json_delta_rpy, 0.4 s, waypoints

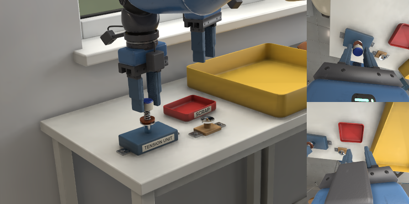R 549 -258 144, 0 0 -100, 0 -100 0, 40. L 572 -40 94, -1 0 -100, -22 -98 0, 37. Base. Camera 0 780 472, 52 -78 -35, -84 -54 -5

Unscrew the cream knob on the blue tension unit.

{"left": {"position": {"x": -0.9, "y": 0.0, "z": 0.6}, "rotation": {"roll": 0.0, "pitch": -0.5, "yaw": 0.0}, "grip": 0.00}, "base": {"forward": -0.1, "left": 0.0, "turn_left": 0.0}}
